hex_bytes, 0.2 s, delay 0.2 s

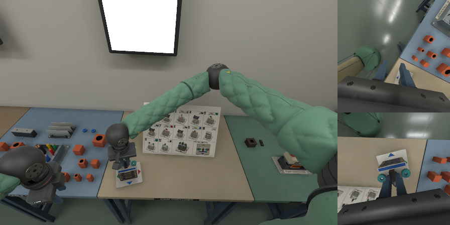R -168 673 361, 0 100 1, -97 0 -25, 13. L -341 579 189, 0 100 0, -25 0 97, 33. Base. Camera 1681, 4 69 73, 100 -5 0

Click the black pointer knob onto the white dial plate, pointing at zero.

80B7FD837800800800FFF7FD7FC7FD800800800B2F800800800
